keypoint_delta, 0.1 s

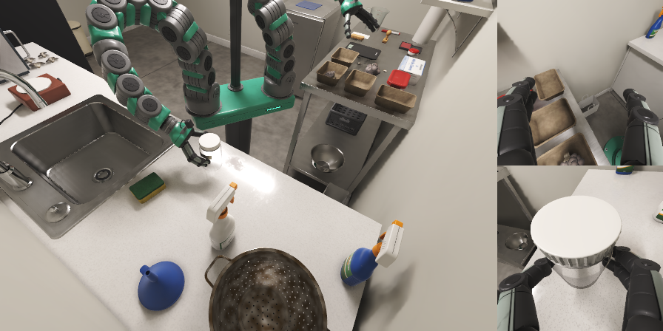R -110 598 532, 79 57 -22, -27 0 -96, 67, tips 0 -43 145, 12 41 147, -12 42 147. L 510 365 1065, 43 53 -73, -89 10 -45, 126, tips 0 75 145, 12 -74 147, -12 -74 147. Camera 659, 4 78 63, 100 -5 0

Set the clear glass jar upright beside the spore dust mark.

R499502499497500486504500514t500533492i500474495m500474495
